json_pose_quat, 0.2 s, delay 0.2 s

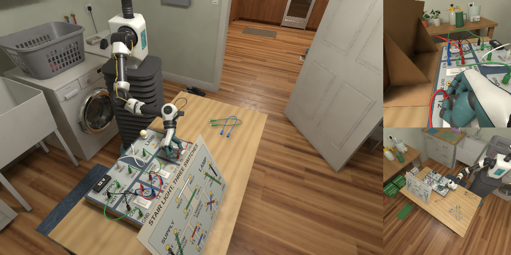R 445 -689 60, 61 -34 -71, -50 -86 -1, 2, tips 18 34 106, 18 58 107, 6 45 63, -10 43 56, -22 42 51. Base. Camera 591 -1311 830, -10 73 -67, 99 16 3
{"arm": {"position": [0.445, -0.689, 0.060], "rotation": [0.093, 0.893, -0.243, 0.366], "gripper": 0.002, "thumb": [0.018, 0.034, 0.106], "index": [0.018, 0.058, 0.107], "middle": [0.006, 0.045, 0.063], "ring": [-0.010, 0.043, 0.056], "little": [-0.022, 0.042, 0.051]}, "base": [0.000, 0.000, 0.000]}

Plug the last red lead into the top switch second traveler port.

{"arm": {"position": [0.445, -0.688, 0.045], "rotation": [0.092, 0.894, -0.244, 0.365], "gripper": 0.000, "thumb": [0.020, 0.054, 0.095], "index": [0.022, 0.040, 0.095], "middle": [0.006, 0.045, 0.062], "ring": [-0.010, 0.043, 0.055], "little": [-0.021, 0.042, 0.051]}}
